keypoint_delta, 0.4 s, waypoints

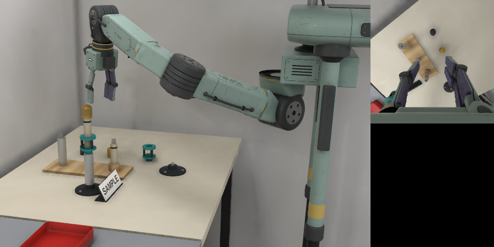R -260 362 1566, -10 99 11, 72 -1 70, 59. Base. Camera 584, 0 28 96, 100 -1 0

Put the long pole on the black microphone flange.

R367557462554502453491503493 B500500500
